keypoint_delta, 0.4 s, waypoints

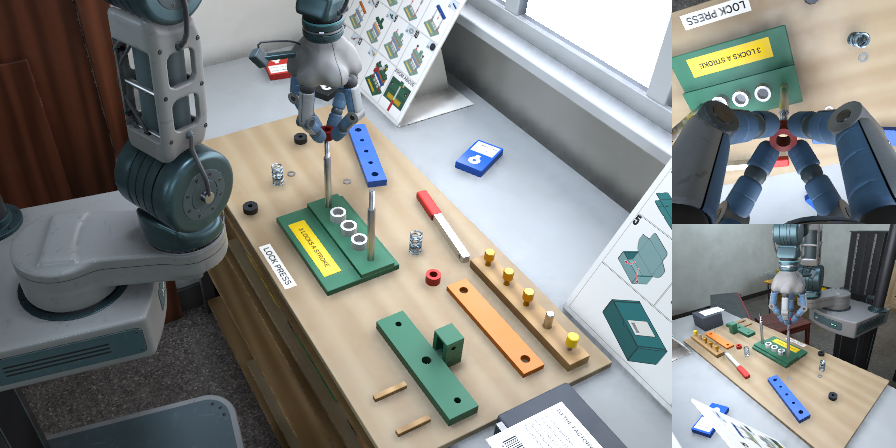R -26 631 957, 0 100 0, 54 0 84, 18, tips 0 -18 157, 18 0 157, 0 19 157, -20 0 157. Base. Camera 826, -1 66 75, 100 2 0

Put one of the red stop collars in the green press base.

R499552501508501512492500487t500510495i485500493m500484492r514500493 B500500500
